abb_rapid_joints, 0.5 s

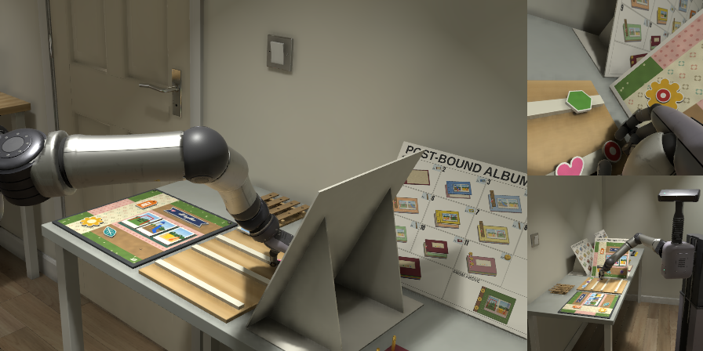R joints 117 69 26 91 50 52 -49, 489 -476 816, 26 5 -96, 17 -99 0, 17, tips 14 18 91, 14 60 92, 6 36 62, -8 33 55. Torso joints 759. Base. Camera -723 -888 1509, 87 35 -35, 38 -92 3
MoveAbsJ [117.3,68.7,25.7,91.3,50.1,52.1,-48.6], vmax, fine, tool0;
g_MoveTo 17.2;
Set_thumb [14.2,18.4,90.6];
Set_index [13.9,60.3,91.7];
Set_middle [5.5,36.3,62.4];
Set_ring [-8.5,33.3,54.9];
Set_torso [759.2];
Set_base [0.0,0.0,0.0];

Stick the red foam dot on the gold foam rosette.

MoveAbsJ [117.4,68.8,25.6,91.4,50.1,52.3,-48.8], vmax, fine, tool0;
g_MoveTo 6.6;
Set_thumb [14.1,26.2,89.0];
Set_index [14.4,53.3,90.0];
Set_middle [5.5,36.2,59.4];
Set_ring [-8.5,33.3,52.9];
Set_base [0.0,0.1,0.0];
